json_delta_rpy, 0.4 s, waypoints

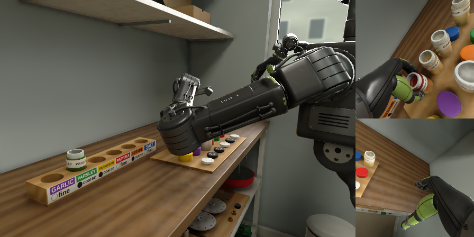R 453 -369 255, 0 -1 -100, 100 0 0, 96, tips 15 -12 123, 21 106 124, 4 106 125, -13 107 122, -28 104 102. L 534 159 78, 0 0 -100, -97 24 0, 47, tips 15 -14 125, 23 -77 126, 7 -76 126, -10 -40 66, -22 -39 59. Base. Camera -132 811 333, 69 -69 -21, -70 -71 2

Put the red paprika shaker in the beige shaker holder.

{"right": {"position": {"x": -0.1, "y": 0.1, "z": 0.1}, "rotation": {"roll": -0.1, "pitch": 0.0, "yaw": 0.0}}, "left": {"position": {"x": 0.0, "y": 0.8, "z": 9.0}, "grip": 0.31, "thumb": {"thumb_x": 0.7, "thumb_y": -20.7, "thumb_z": -4.0}, "index": {"index_x": -0.9, "index_y": 9.5, "index_z": -1.9}, "middle": {"middle_x": -1.0, "middle_y": 11.0, "middle_z": -3.5}, "ring": {"ring_x": 0.0, "ring_y": 0.0, "ring_z": -3.0}, "little": {"little_x": 1.0, "little_y": -1.0, "little_z": -3.0}}}
